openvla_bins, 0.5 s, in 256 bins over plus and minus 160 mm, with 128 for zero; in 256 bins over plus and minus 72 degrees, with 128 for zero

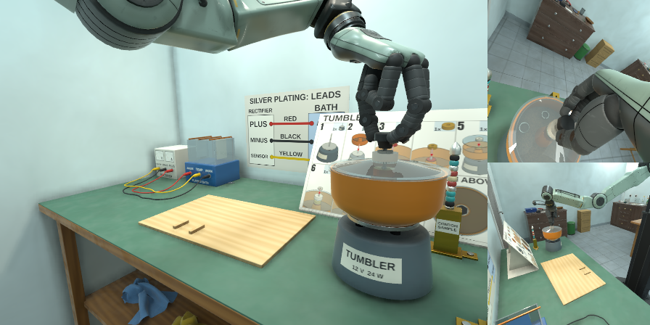R 219 -49 402, 3 99 15, 44 13 -89, 23, tips 20 34 149, 31 76 150, 8 77 150, -14 52 67. Camera 272, -4 -98 -18

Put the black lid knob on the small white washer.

128 128 128 127 77 118 69 128 122 128 128 133 128 128 134 129 128 128 129
